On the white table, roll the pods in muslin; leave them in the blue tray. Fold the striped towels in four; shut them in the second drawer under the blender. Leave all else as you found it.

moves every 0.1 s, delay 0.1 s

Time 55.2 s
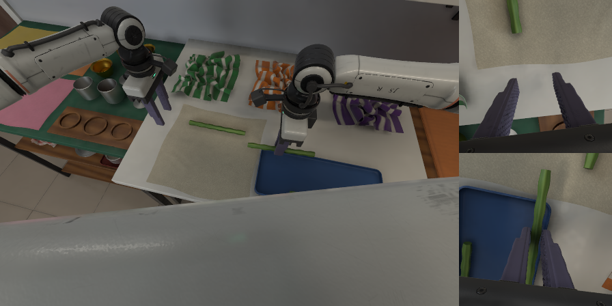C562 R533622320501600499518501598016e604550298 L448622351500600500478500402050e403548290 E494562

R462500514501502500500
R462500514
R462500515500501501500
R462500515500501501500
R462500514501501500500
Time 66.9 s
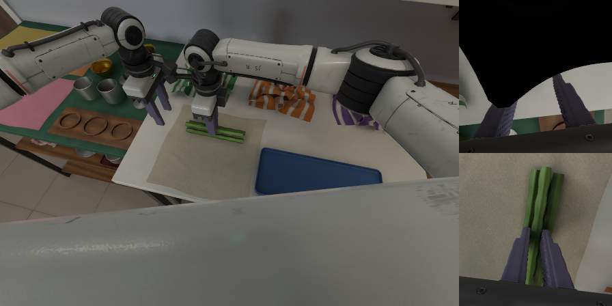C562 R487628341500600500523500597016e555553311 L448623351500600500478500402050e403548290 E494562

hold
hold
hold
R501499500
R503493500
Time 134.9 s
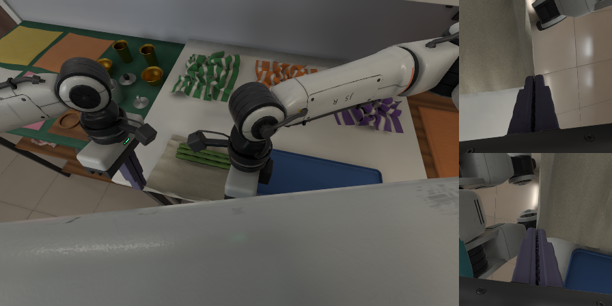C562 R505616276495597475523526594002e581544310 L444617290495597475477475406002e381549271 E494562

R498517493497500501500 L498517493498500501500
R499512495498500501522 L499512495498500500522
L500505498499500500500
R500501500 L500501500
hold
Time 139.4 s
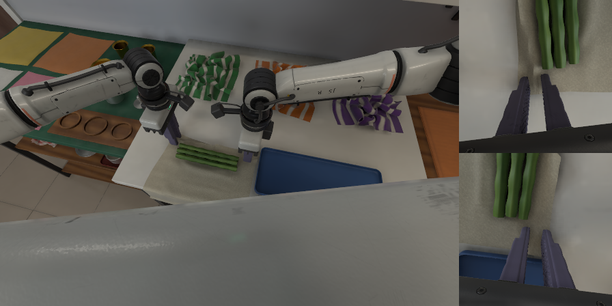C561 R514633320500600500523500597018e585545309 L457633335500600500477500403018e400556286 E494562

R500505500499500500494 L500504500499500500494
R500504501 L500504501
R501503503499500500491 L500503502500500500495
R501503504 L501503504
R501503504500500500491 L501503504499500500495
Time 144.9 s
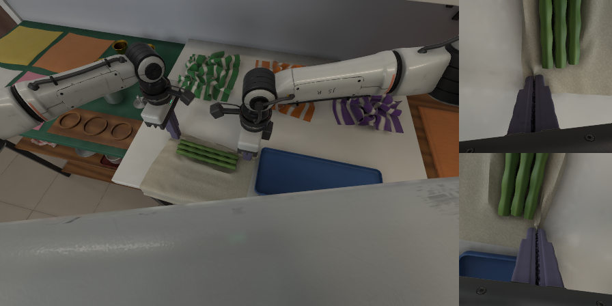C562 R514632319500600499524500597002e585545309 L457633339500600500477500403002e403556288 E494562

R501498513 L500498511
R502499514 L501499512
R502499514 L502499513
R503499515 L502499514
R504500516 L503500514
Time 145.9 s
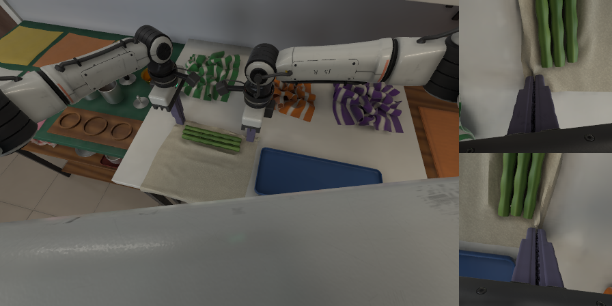C562 R517632336500600499524501597002e584544309 L459632353500600500476500403002e414555294 E494562

R503501515 L503500513
R503501514 L502500512
R503500513 L502500511
R503500512501500500500 L503500511
R503500511 L502500510
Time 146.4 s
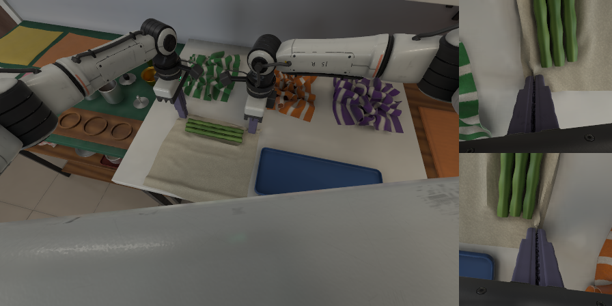C562 R519632344500600499524501597002e582544310 L461632360500600500476500403002e422554296 E494562

R502500509 L502500508
R501500507 L501500506
R501500504 L501500504
hold
L500500500
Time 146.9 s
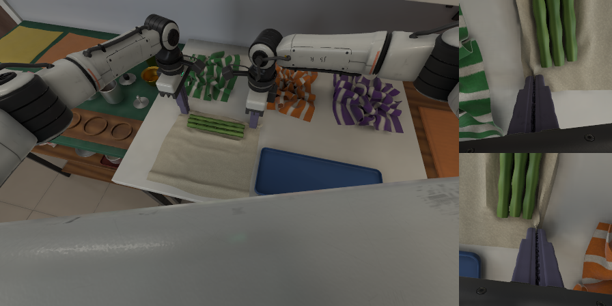C562 R520632348500600500524500597002e581544310 L462632364500600500476500403002e427553298 E494562

hold
hold
R500499500 L500498499501499500500
R500497499501500500500 L500496499502499499500
R499495498502500500500 L499495499502500499500
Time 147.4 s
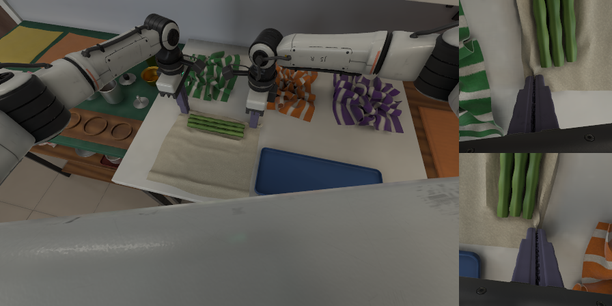C562 R520632348500600500524500597002e581544310 L462631363500600501477501403002e426553297 E494562

R500495499503500499500 L499495499503500499500
R500495499503500499500 L499494498503500499500
R500494498503500499500 L500494497503500499500
R500494498504500499500 L500494497504500499500
R499494497504500499500 L499494496504500499500
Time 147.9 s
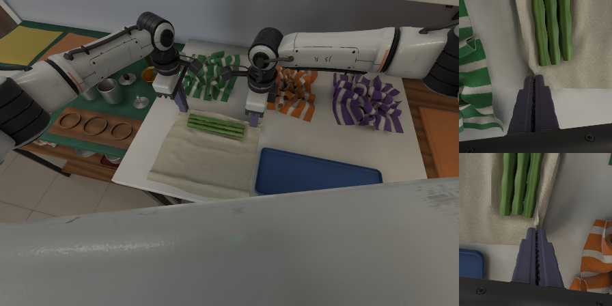C562 R520629347502600506524494597002e583542310 L462628362502600507477508403002e419553296 E494562

R499494496505500499500 L498495495504500499500e483497495
R499494496506500499500 L499495493504500499500
R499494496507500499500 L499495492505500499500
R499494495507500498500 L498496492505500499500
R499495494507500498500 L497497491505500499500
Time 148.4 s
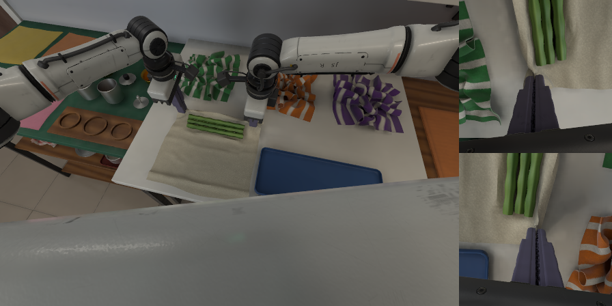C562 R519625345504598518523482595002e585540309 L461625359503599517477517404002e409552292 E494562

R499495493508500498500 L498497490506500498500
R499496492508500498500e499494501 L498497490507500498500
R498497492508500498500 L498496491508500498500
R498498492508500498500 L498497491508500498500
R498498492508500498500 L498498490508500498500
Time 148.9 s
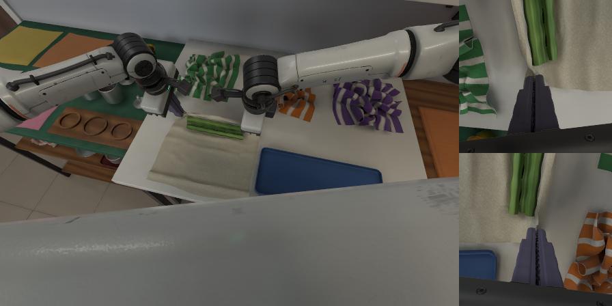C562 R518623341507594533523466591002e585538310 L460623354507595530478531407002e399553286 E494562

R498499491508500498500 L498498490508500498500
R498500491507500498500 L498499491509500498500
R498500492507500498500 L497500491509500499500
R498501492507500498500 L498500491508500499500
R498501492506500499500 L498501492507500498500
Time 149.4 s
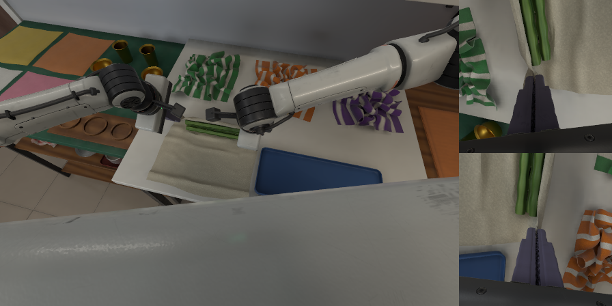C562 R517623336511588546521453585002e582539311 L458623348510589545479546414002e390556278 E494562

R499501493506500499500 L499501492506500498500
R499501493506500498500 L498501492506500499500
R498502493505500498500 L498502492506500499500
R498502494505500499500 L499502493505500499500
R499501494505500500500 L499502493505500499500
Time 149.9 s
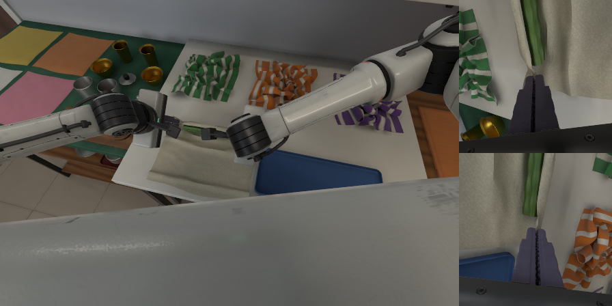C562 R516623332513582556520443580002e577542312 L457623344512582556481557420002e384558271 E494562

R499501495504500499500 L499502494505500499500
R499502495504500499500 L498502495504500499500
R499502496503500499500 L499501495503500499500
R499501496503500499500 L500501495503500499500
hold
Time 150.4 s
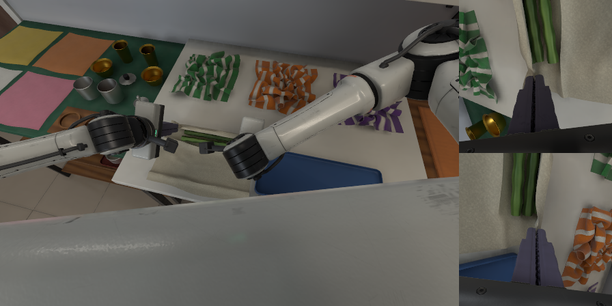C562 R516624329514577562519437575002e573545312 L457624341514577562482563425002e382560266 E494562

hold
hold
hold
R500502498501500500500 L499501498501500500500
R500503496502500500500 L499503496502500500500
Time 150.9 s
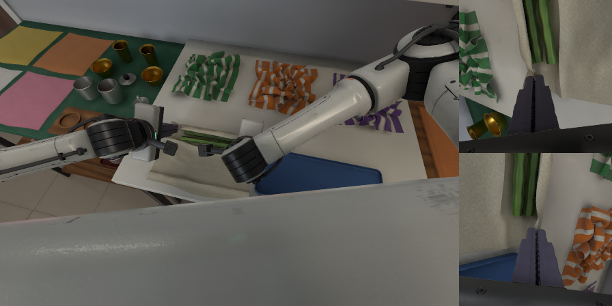C562 R515624329514577563519436574002e571545312 L457624340514577563482564426002e381561265 E494562

R499504495503500500500 L499504495503500500500
R499504495503500499500 L499504495503500500500
R499504495503499499500e488500501 L499504495503500499500
R499503496503500499500e488497502 L499503495503500499500
R499503496502500500500e489498501 L499503495503501499500
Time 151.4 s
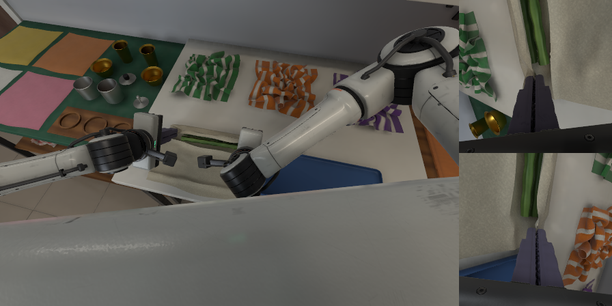C562 R515626326514573567517431571002e568547312 L456626338514573567483568429002e380563261 E494562

R499504495502500500512e490499501 L499504496503501500512
hold
L500500499
hold
hold
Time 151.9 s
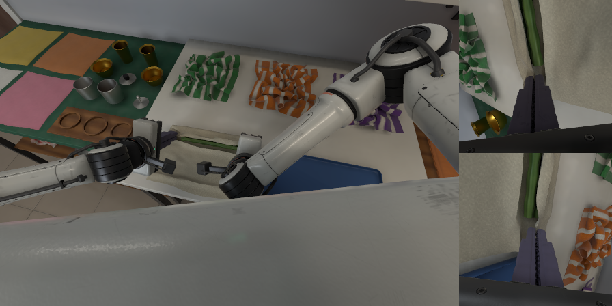C562 R515627325515571569517430569010e563547312 L456627336515571569482571431011e379564259 E494562

hold
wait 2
R500500499 L500500499
R499499495499500500503 L499499495498500500503
R498497491497500500504 L498498491497500501504
R498497489496500501500 L497497490497500501500e497492501
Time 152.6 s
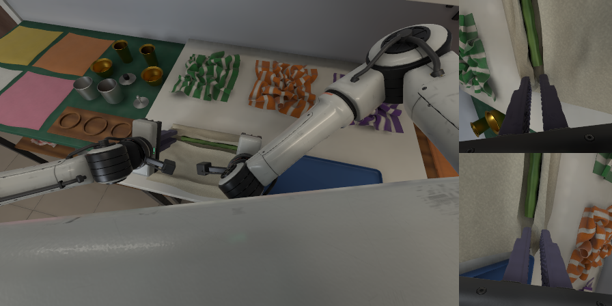C562 R514627323515572568518431570014e563547312 L456627335515572568482569430014e378563258 E494562

R498497489496500501506 L497497489496500501506
R498497490497500500500 L498497489496500501500
R498497490497500500500 L498498489496500501500
L498498494
R500499498
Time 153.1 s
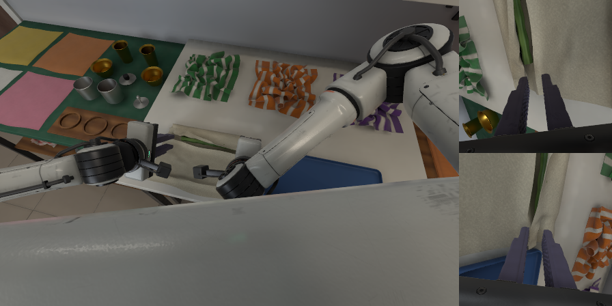C562 R513625318514576563518435574020e563547312 L454626329514576563481564426020e377560258 E494562

R500500500
hold
R499500499499500501500 L500500499499499500500
R497501492494500502500 L499501493494499500500
R495501485489500502503 L499501487489500501503
R495501482487500503500 L498501485487500502500
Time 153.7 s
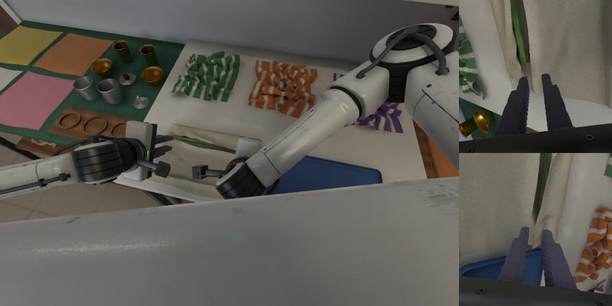C562 R513625316513579560519439577020e565546312 L454626327513579560481561423020e377559259 E494562

R495501482487500503500 L497501485487500503500
R496501482487500503500 L496500484487500503500
R495501481487500503500 L496500484487500503500
R495500481487500503500 L496500484487500503500
R495500481486500503500 L496501484486500503500
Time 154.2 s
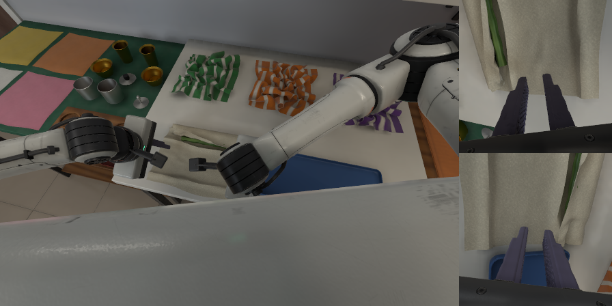C562 R510626306508592538522461589023e570546312 L452626319509592538479539411023e378555263 E494562

R496500481486500503503 L496501484486500503500
R495500482487500503500 L497500485487500503503
R495500482487500503500 L497499484487500503500
R496500482488500502500 L496499484487500503500
R497505487491500502500 L497505488491500502500
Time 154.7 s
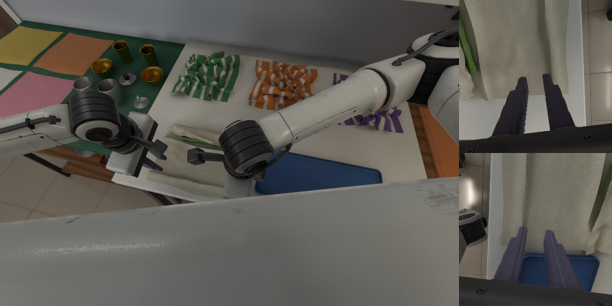C562 R507626295502599513523487596026e576547311 L450626310503599514477514404023e380553268 E494562

R498510491494500501500 L498510492495500501500
R499511493496500501500 L498512493496500501500
R499510495497500501500 L499510494497500501500
R499509496 L500508496498500501500
R499506497498500500500 L500506497498500500500
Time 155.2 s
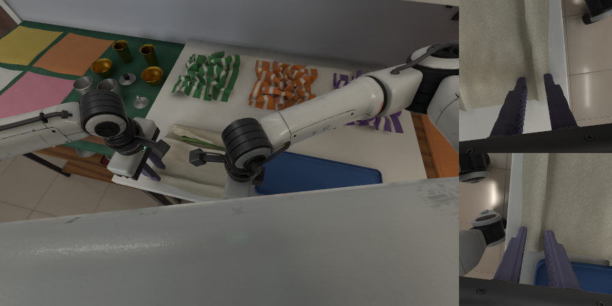C562 R506630290500600501524499597026e577551309 L449630305501600502477502403026e382555270 E494562

R499503498 L499504498
hold
hold
hold
R500501501
R501501503 L500501501
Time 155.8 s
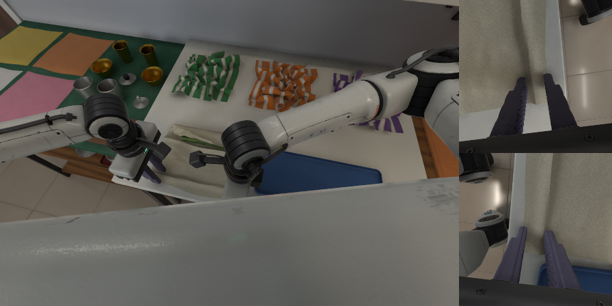C562 R506632289500600500524500597026e577552309 L449632304501600500477500403026e382556269 E494562

R501503503 L500504501
R500504501 L501506500
R500503500 L500506500
R500502500
R500503501500500500490 L500504500500500500490
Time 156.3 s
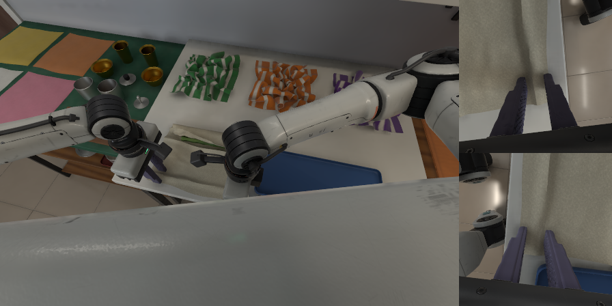C561 R506633290500600500524500597026e577553309 L449633304500600500477500403026e382556270 E494562

R501503502500500500490 L500503501500500500490
R501503503500500500490 L501503503500500500490
R501502504 L501503504500500500490
R501502504500500500492 L500502504500500500492
R502503505 L500502504
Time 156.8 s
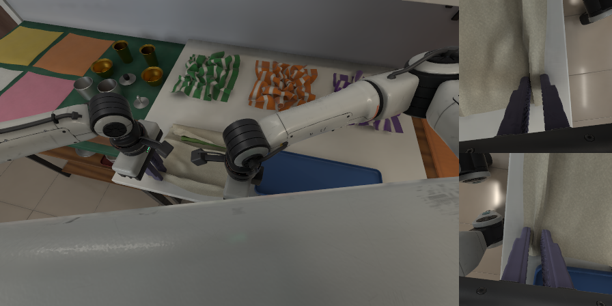C561 R506633291500600500523501597016e578552309 L449633305500600500477500403016e383556271 E494562

R502503505500500500492 L500502504500500500492
R502502504 L501503503
R501503503500500499495 L501503503
hold
L500502501
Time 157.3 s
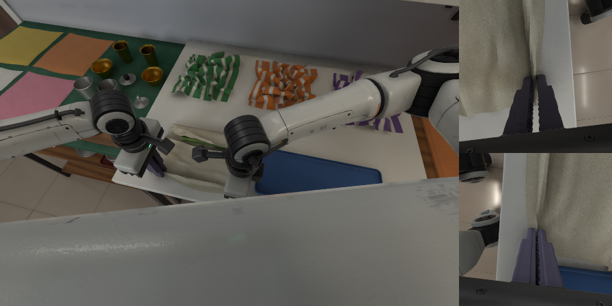C561 R506633293500600499523501597002e579552309 L450633307500600500477500403008e384556272 E494562

hold
L500503500
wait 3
R501497501501501500500 L500497500
R501491502 L500492501
R501486502 L500487502
R501485501 L500485501
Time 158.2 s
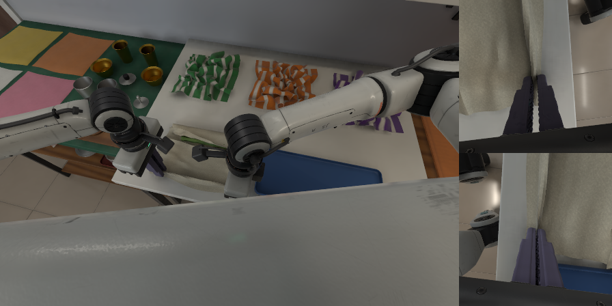C562 R506631293500600500524500597002e579551309 L450631307500600500477500403008e384556271 E494562

R500484502 L500485502
R501484504 L500485504
R501483506 L501484506
R502482507 L502483507
R502482509 L502483508
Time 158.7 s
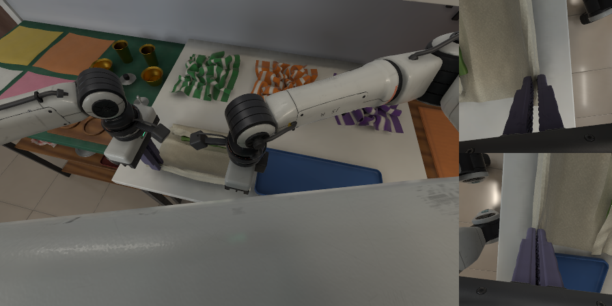C562 R507622295500600500524500597002e580546310 L450623309500600500477500403008e384552273 E494562

R502482511 L502483511
R503482513 L502483513
R504482515 L503483514
R504483517 L504484516
R504485519 L504485518501500500500
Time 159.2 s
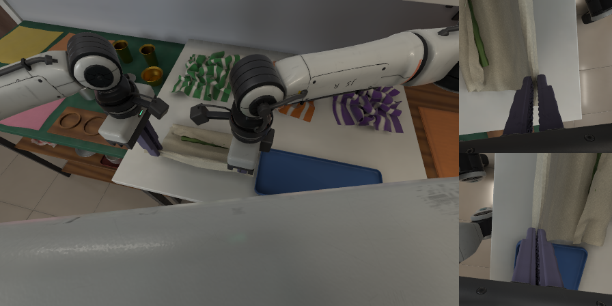C562 R508612301500600500524500597002e583540310 L451613315500600500477500403008e386549277 E494562

R505487521502500499500 L504488520502500499500
R505488523503500499500 L504489522503500499500
R505490525504500499500 L505491523504500499500
R506493526505500499500 L505493524505500500500
R506496526505500499500 L505496524505500500500
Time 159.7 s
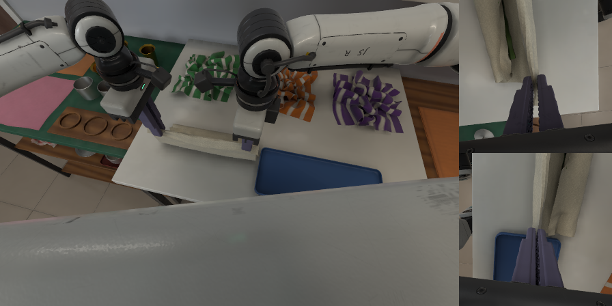C562 R511604313501600504524496597002e586535310 L454606326502600504477504403008e391546282 E494562

R506499526505500499500 L505499525505500499500
R506502526505500499500 L505502525505500498500
R506504526505500499500 L505504524505500499500
R506507525506500499500 L505507523506500499500e507501505
R505510524506500499500 L505510522506500499500e504500503
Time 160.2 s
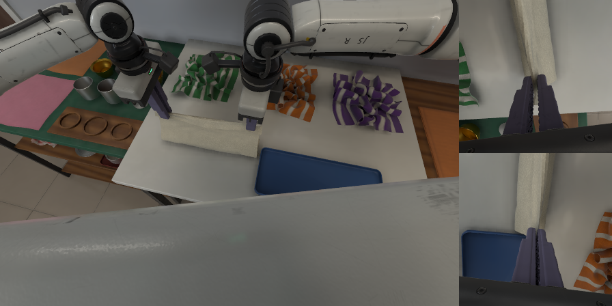C562 R514604328503599513524487596002e587534309 L457606340503599513477513404008e395546286 E494562

R505512523505500499500 L504511521505500499500e507504504
R504514521503500499500 L504513520503500499500
R504516518 L503515517
R504517516499500500500 L503516515499500500500
R503518513498500501500 L502517513498500501500
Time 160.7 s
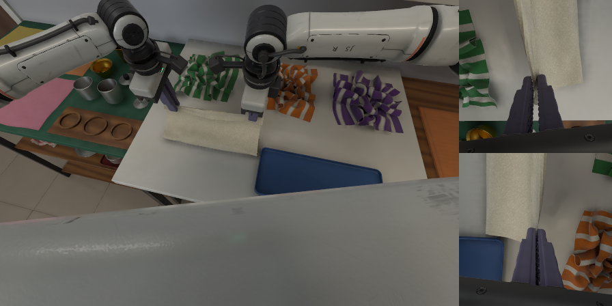C562 R517611340505598519523480595002e587537309 L459612351505598519477520405008e400548288 E494562

R502519511498500501500 L502518511498500501500
R502519509498500501500 L502518508498500501500
R502518507 L502517507
R502518506499500500500 L501517506499499500500
R501517505 L501516504
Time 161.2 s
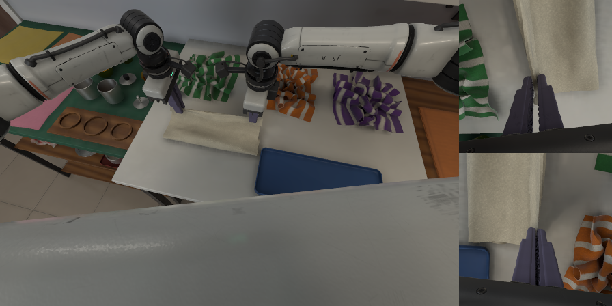C562 R518622346503599515524484596002e585542309 L460622357503599515477515404008e407552292 E494562

R500516502499500500500 L500515502499500501500
R500514499497500501500 L500513499497500501500
R499512496495500501500 L499511496496500501500
R498509495495500501500e498502500 L499509495495500501500
R499505497497500501500e500499500 L499505496
